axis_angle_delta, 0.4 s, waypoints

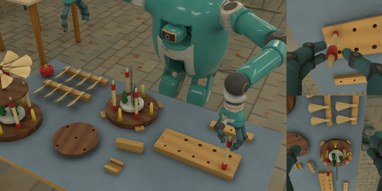R 470 -311 1140, -1 4 -100, -100 -5 0, 115, tips 0 -67 146, 12 65 146, -12 65 147. L 576 443 917, 1 6 -100, -21 -98 -6, 26, tips 0 22 146, 12 -21 147, -12 -21 146. Base. Camera 1420 624 1709, -68 -43 -59, -53 85 0

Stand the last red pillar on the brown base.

right position: 0.0 0.0 0.0; gripper: 11.6; thumb: 0.0 -0.1 0.0; index: 0.0 0.0 0.0; middle: 0.0 0.0 0.0
left position: 0.0 0.0 0.0; gripper: 0.9; thumb: 0.0 -0.9 0.0; index: 0.0 0.8 0.0; middle: 0.0 0.9 0.0
base: 0.0 0.0 0.0
